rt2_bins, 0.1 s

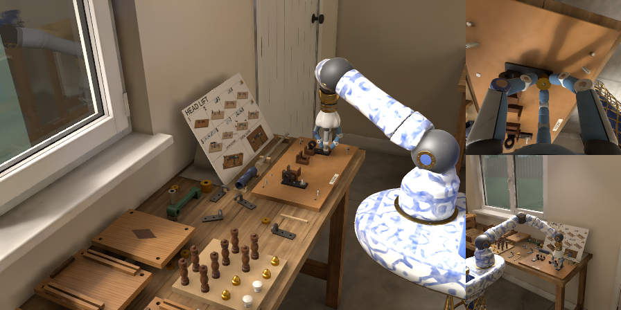R 457 -390 48, 1 0 -100, -95 30 -1, 24, tips 0 -20 146, 17 10 146, -17 11 146. Base. Camera -14 1174 893, 43 -77 -47, -88 -46 -5

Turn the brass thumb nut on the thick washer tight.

0 128 128 128 128 128 173 211 128 128 128 128 128 128 128 128 128 128 128 128
